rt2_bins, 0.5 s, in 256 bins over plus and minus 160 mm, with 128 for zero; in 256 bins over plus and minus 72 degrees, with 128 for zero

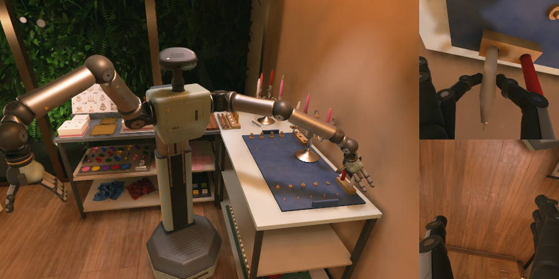R 439 -631 361, 0 0 -100, 0 100 0, 126, tips 0 -75 145, 23 74 147, 0 74 147, -23 74 147. L 631 750 112, 8 43 -90, -99 16 -1, 14, tips 0 17 144, 23 -91 139, 0 -15 145, -23 -91 138. Base. Camera 1221 -414 914, -78 40 -48, 45 89 1

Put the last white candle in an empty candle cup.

0 128 128 128 128 128 128 0 128 128 128 128 128 128 128 128 128 128 128 128 128 128 129 128 128 128 255 128 128 128 128 130 129 128 128 128 128 135 132 128 128 128
